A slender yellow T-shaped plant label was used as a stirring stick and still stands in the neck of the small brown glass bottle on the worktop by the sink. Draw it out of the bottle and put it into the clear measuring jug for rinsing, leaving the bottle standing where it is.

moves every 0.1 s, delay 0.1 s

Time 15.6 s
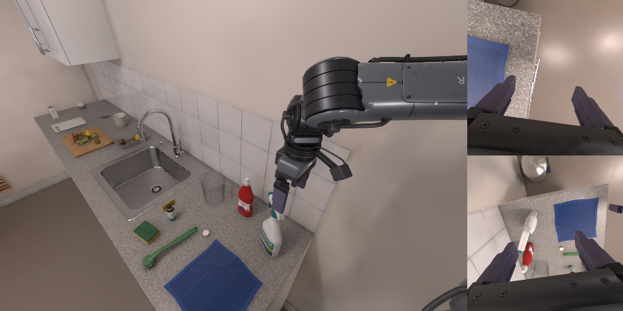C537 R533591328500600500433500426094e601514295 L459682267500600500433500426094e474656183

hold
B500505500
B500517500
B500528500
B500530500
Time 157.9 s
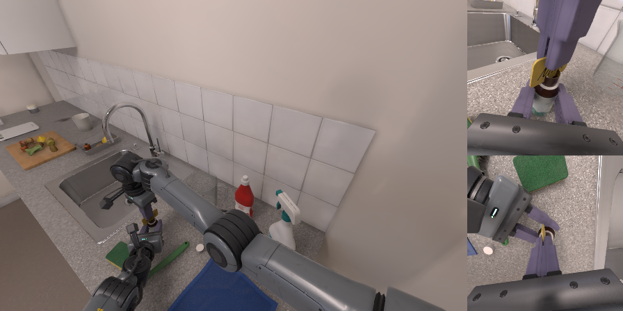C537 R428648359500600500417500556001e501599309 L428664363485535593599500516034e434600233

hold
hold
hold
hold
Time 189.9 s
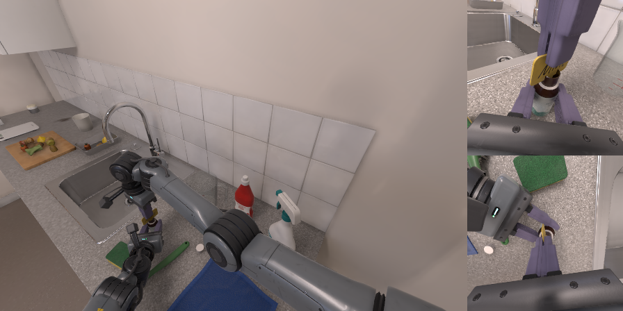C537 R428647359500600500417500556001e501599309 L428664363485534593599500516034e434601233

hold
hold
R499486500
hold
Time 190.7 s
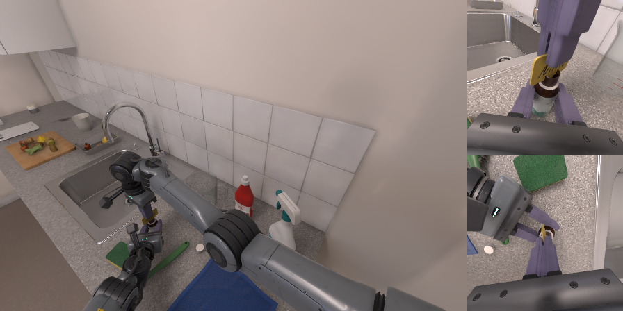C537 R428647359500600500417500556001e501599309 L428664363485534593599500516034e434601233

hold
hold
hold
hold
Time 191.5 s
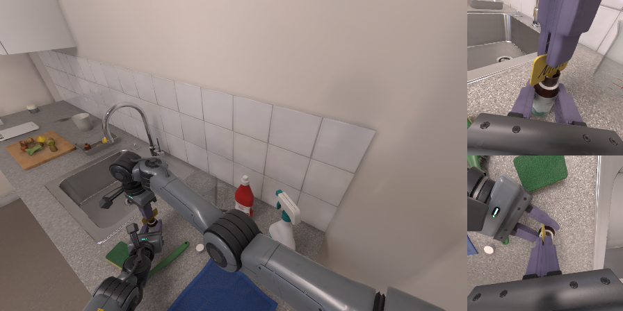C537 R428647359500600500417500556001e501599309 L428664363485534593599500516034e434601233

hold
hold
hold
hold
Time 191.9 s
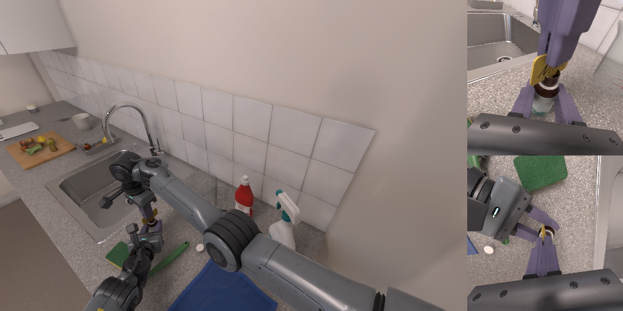C537 R428647359500600500417500556001e501599309 L428664363485534593599500516034e434601233

hold
hold
hold
hold
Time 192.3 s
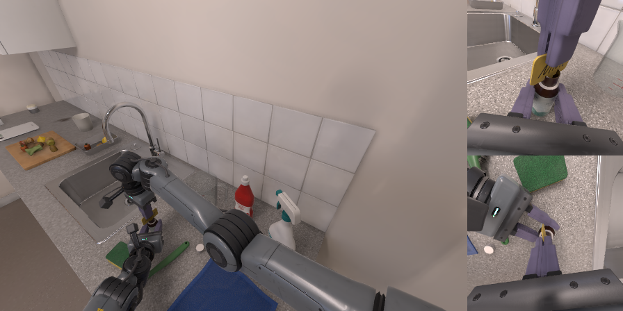C537 R428647359500600500417500556001e501599309 L428664363485534593599500516034e434601233

hold
hold
hold
hold
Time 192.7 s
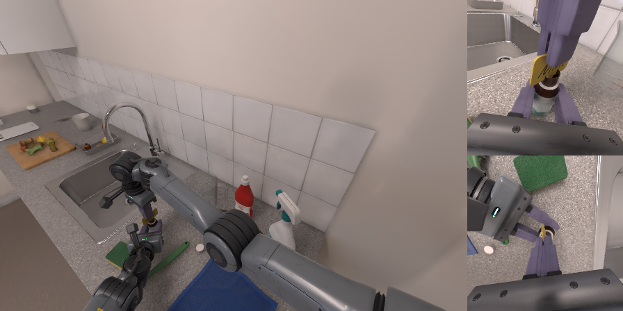C537 R428647359500600500417500556001e501599309 L428664363485534593599500516034e434601233

hold
hold
hold
hold
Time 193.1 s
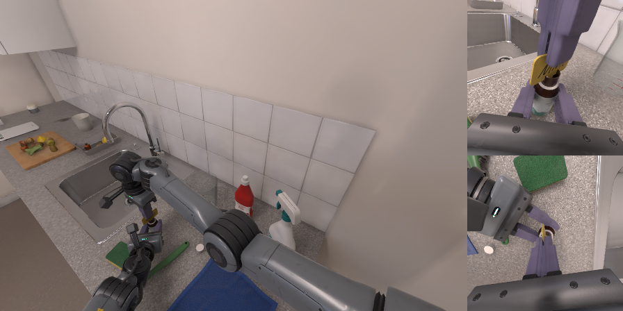C537 R428647359500600500417500556001e501599309 L428664363485534593599500516034e434601233

hold
hold
hold
hold
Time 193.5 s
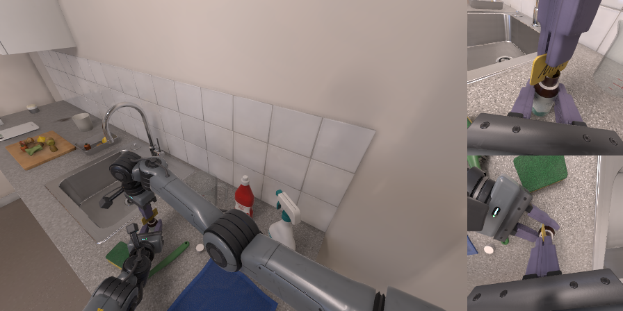C537 R428647359500600500417500556001e501599309 L428664363485534593599500516034e434601233

hold
hold
hold
hold
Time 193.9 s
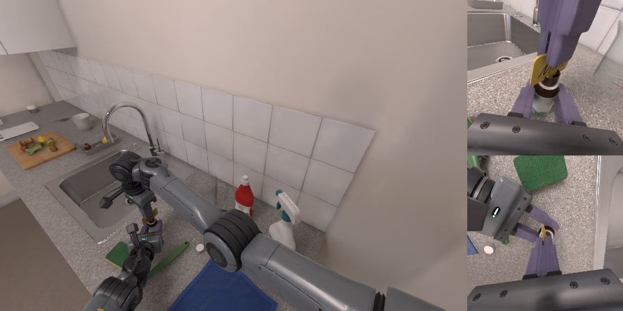C537 R428647359500600500417500556001e501599309 L428664363485534593599500516034e434601233

R499486501
hold
hold
hold
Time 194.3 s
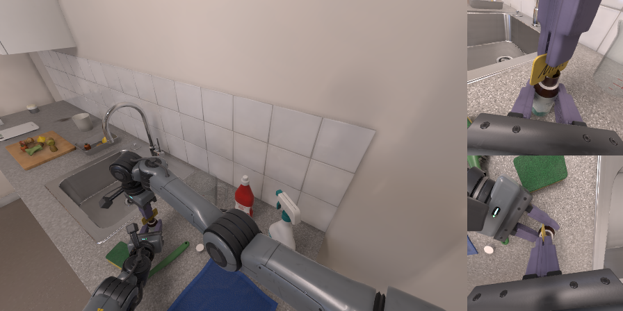C537 R428647359500600500417500556001e501599309 L428664363485535593599500516034e434601233

hold
hold
hold
hold
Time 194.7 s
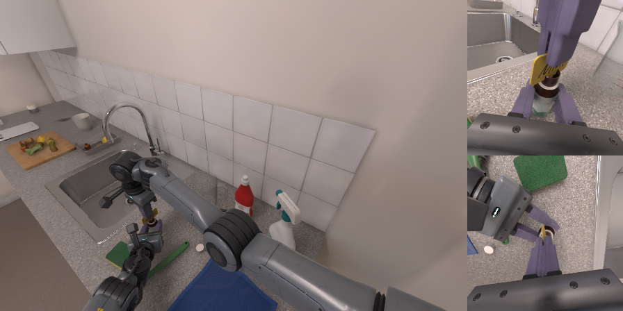C537 R428647359500600500417500556001e501598309 L428664363485535593599500516034e434601233

hold
hold
hold
hold
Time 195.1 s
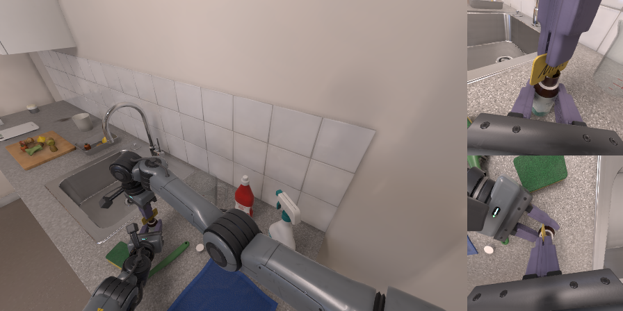C537 R428647359500600500417500556001e501598309 L428664363485535593599500516034e434601233

hold
hold
hold
hold
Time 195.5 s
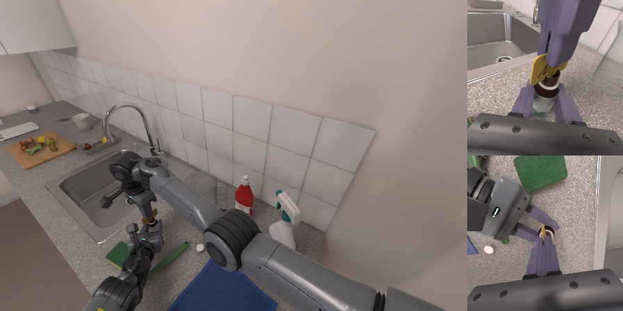C537 R428647359500600500417500556001e501598309 L428664363485535593599500516034e434601233

hold
hold
hold
hold
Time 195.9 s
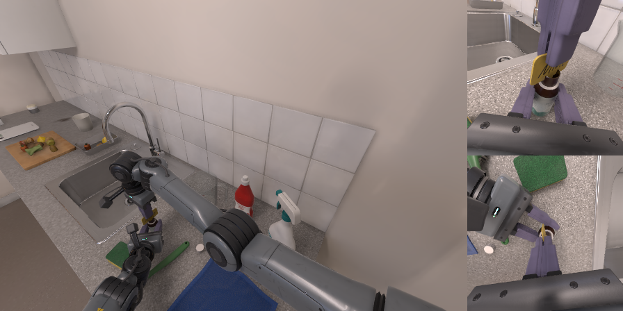C537 R428647359500600500417500556001e501598309 L428664363485535593599500516034e434601233

hold
hold
hold
hold
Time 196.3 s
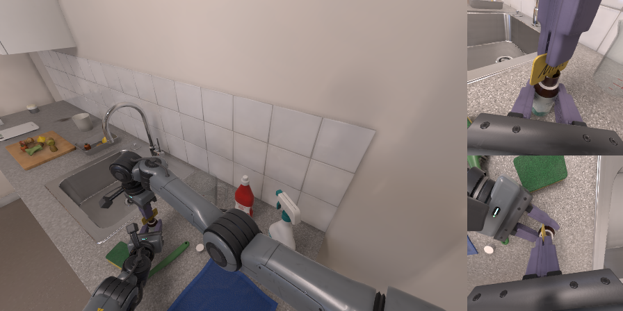C537 R428647359500600500417500556001e501598309 L428664363485535593599500516034e434601233

hold
hold
hold
hold
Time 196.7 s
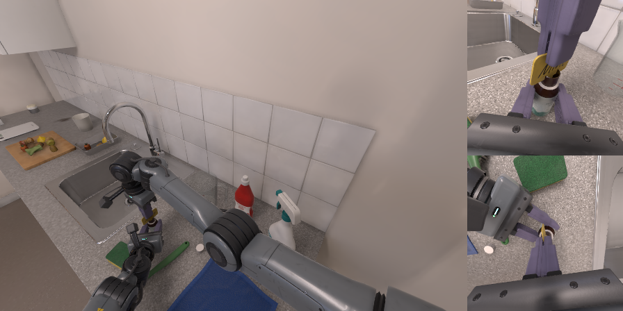C537 R428647359500600500417500556001e501598309 L428664363485535593599500516034e434601233

hold
hold
hold
hold
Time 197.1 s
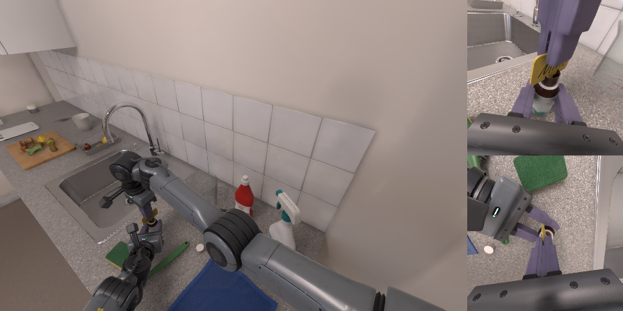C537 R428647359500600500417500556001e501598309 L428664363485535593599500516034e434601233

R499486500
hold
hold
hold
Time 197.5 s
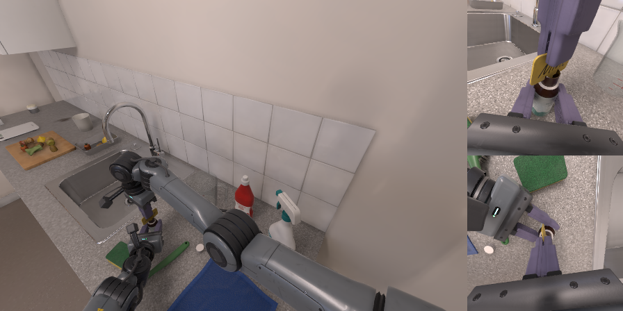C537 R428647359500600500417500556001e501599309 L428664363485534593599500516034e434601233

hold
hold
hold
hold
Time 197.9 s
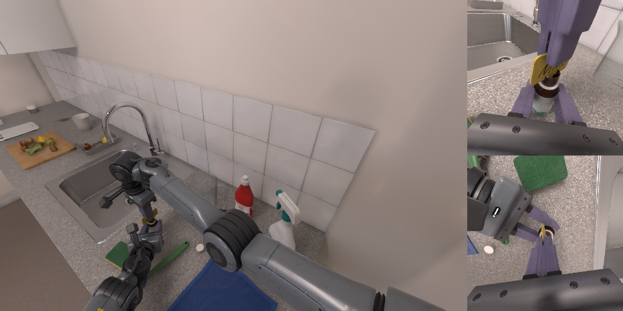C537 R428647359500600500417500556001e501599309 L428664363485534593599500516034e434601233

hold
hold
hold
hold
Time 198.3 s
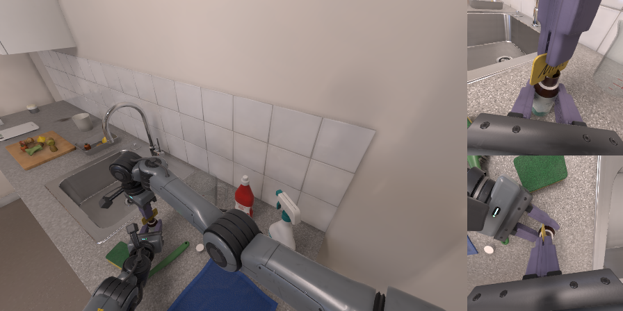C537 R428647359500600500417500556001e501599309 L428664363485534593599500516034e434601233

hold
hold
hold
hold
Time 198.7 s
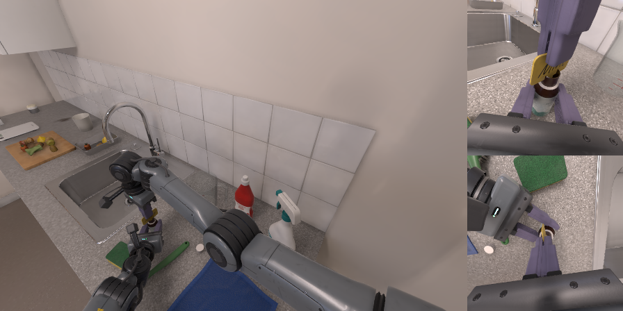C537 R428647359500600500417500556001e501599309 L428664363485534593599500516034e434601233

hold
hold
hold
hold
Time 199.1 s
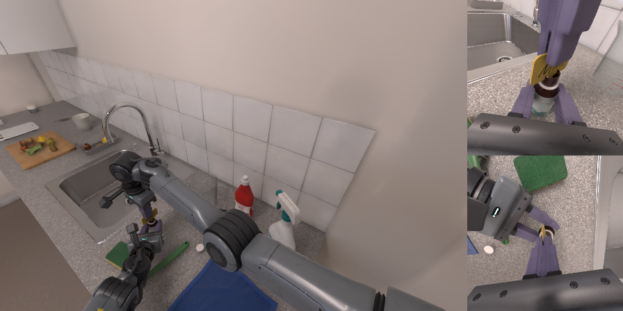C537 R428647359500600500417500556001e501599309 L428664363485534593599500516034e434601233

hold
hold
hold
hold
